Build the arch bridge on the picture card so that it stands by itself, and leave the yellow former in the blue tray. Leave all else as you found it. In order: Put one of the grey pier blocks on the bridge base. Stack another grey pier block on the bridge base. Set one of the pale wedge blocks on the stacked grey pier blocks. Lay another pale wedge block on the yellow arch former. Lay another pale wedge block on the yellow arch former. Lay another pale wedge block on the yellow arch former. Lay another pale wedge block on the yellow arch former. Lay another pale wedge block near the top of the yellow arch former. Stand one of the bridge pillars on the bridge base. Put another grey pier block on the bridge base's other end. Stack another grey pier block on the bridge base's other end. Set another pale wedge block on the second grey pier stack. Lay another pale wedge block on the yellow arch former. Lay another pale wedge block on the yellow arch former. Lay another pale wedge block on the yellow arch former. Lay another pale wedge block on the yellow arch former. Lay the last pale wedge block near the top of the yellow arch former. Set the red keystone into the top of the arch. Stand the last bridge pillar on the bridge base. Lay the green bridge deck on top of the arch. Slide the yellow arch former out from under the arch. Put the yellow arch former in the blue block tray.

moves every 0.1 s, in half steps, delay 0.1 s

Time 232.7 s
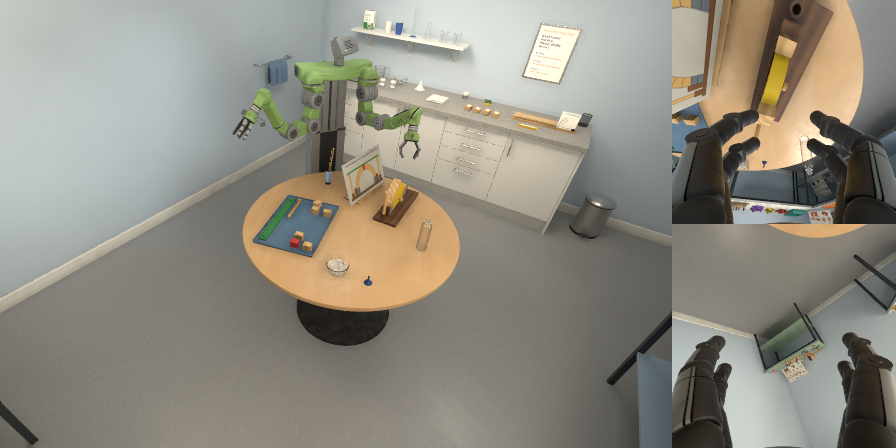C537 R377716729451571449539466415126t518426647i518574647m482574647r482426647e438735793 L623749759495594465599499484056t518536647i518464647m482463646r482536646e587728835

B500477494
B500467491
B500459488
B500452487
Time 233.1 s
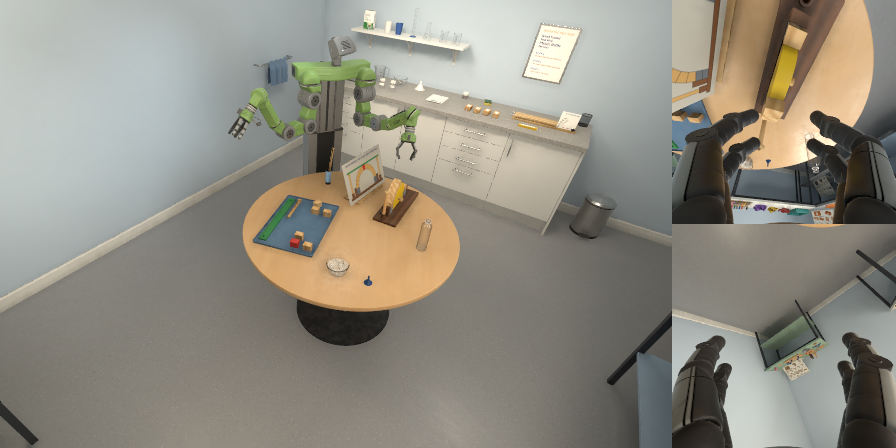C537 R368715728450571450538466414126t518426647i518574647m482574647r482426647e429735790 L615749754494593465598500482056t518536647i518464647m482463646r482536646e579728830

B500447486
B500443485
B500441483
B500441483
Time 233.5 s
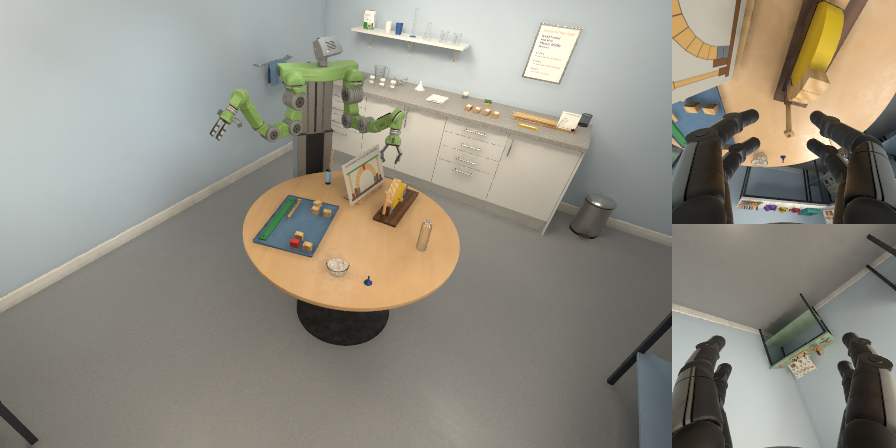C537 R341716724448571452534466412126t518426647i518574647m482574647r482426647e406735784 L589749739493594466598500478056t518536647i518464647m482463646r482536646e557728817

B500442484
B499445485
B499450487
B500458489
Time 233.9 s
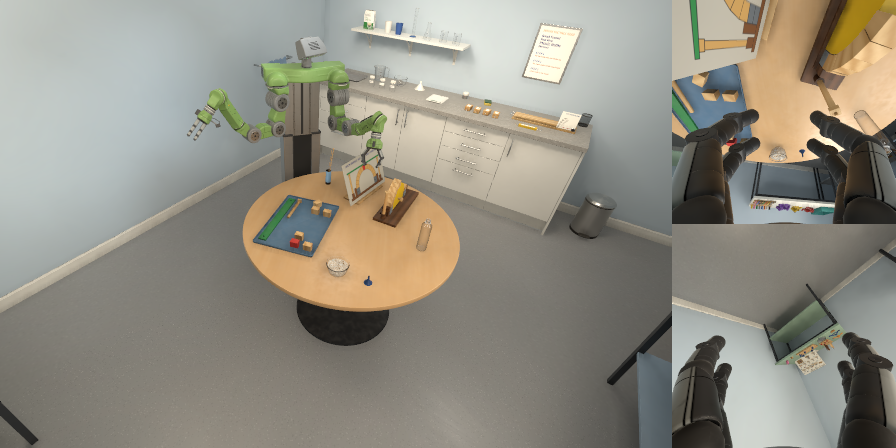C537 R312717721446571455529466411126t518426647i518574647m482574647r482426647e380735778 L560749725491594466596499473056t518536647i518464647m482463646r482536646e533728805

B500466490
B500475492
B500484496
B501493498
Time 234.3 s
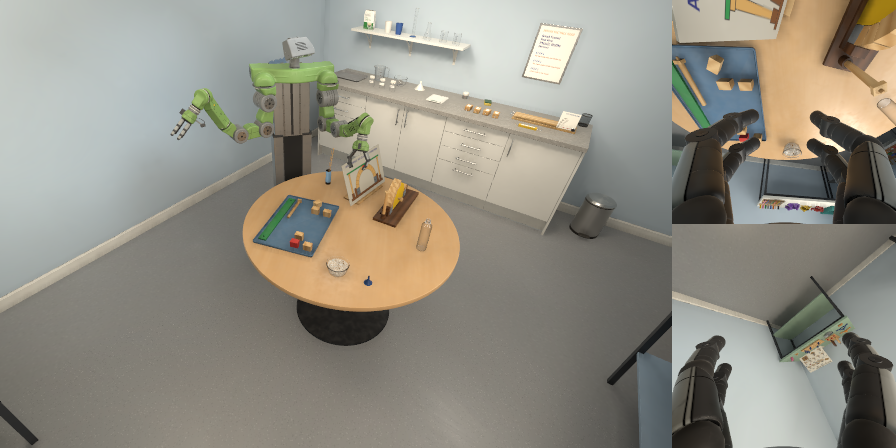C537 R294717721445571456527465410126t518426647i518574647m482574647r482426647e364735776 L542749717490594466596499471056t518536647i518464647m482463646r482536646e517728797

B504493498
B510485495
B517474491
B522465487
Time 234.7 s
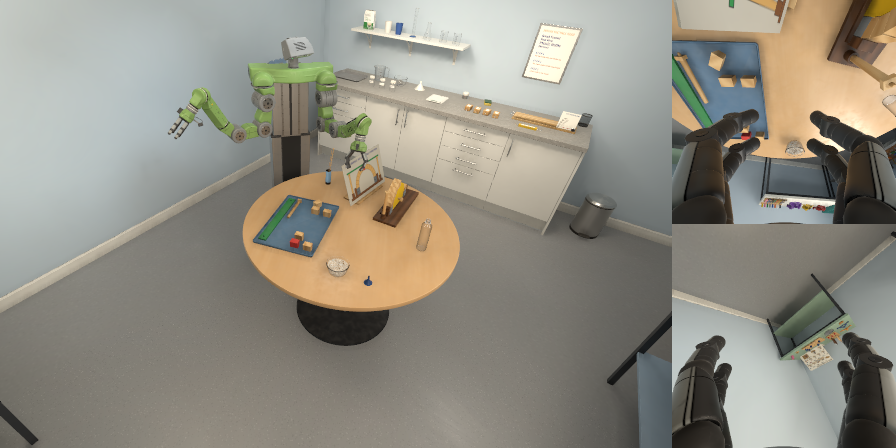C537 R291715720444570456526465410126t518426647i518574647m482574647r482426647e359735773 L539749714489593466595500470056t518536647i518464647m482463646r482536646e513728793

B527456485
B531450483
B534446482
B535444481
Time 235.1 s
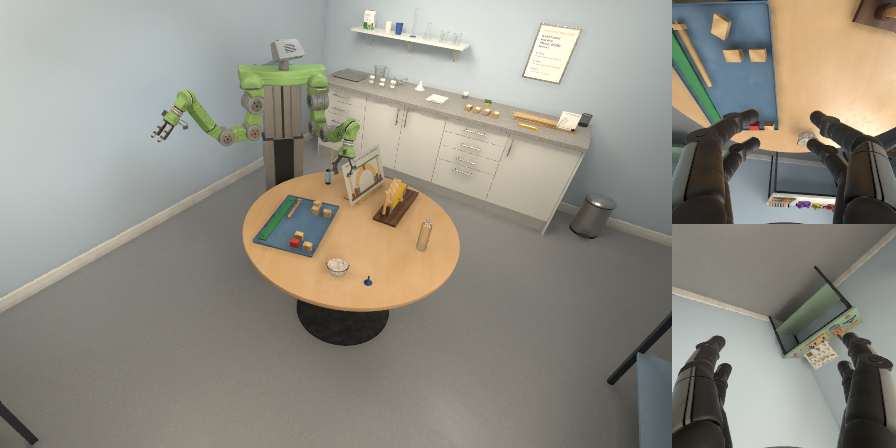C537 R271717710443571459522466409126t518426647i518574647m482574647r482426647e343735761 L519749693488594467594499466056t518536647i518464647m482463646r482536646e497728774

B535444481
B533446481
B531450482
B527456484
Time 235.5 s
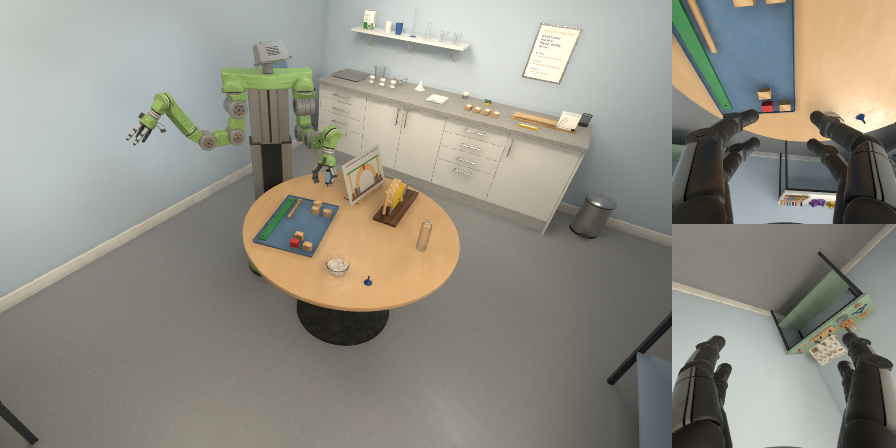C537 R246716698440571463517466408126t518426647i518574647m482574647r482426647e321735746 L493749667487594468592499460056t518536647i518464647m482463646r482536646e476728751

B523464487
B517473491
B511483494
hold
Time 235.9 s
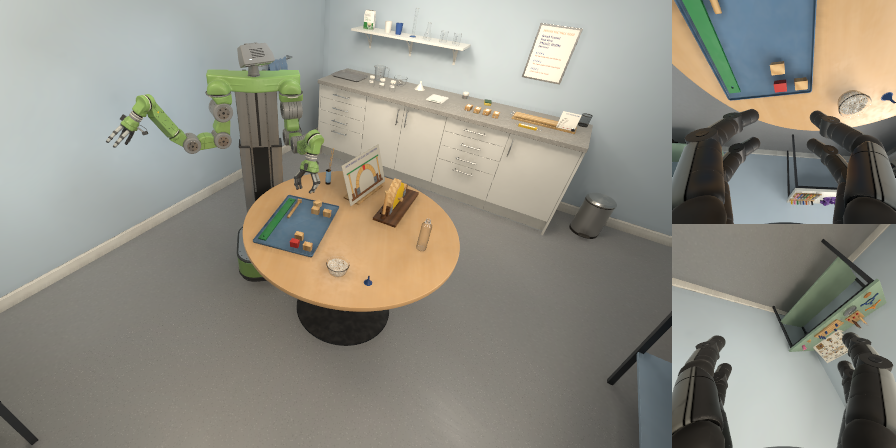C537 R228717691439571465513466407126t518426647i518574647m482574647r482426647e305735736 L473749651486594468590499457056t518536647i518464647m482463646r482536646e460728735

hold
hold
hold
hold
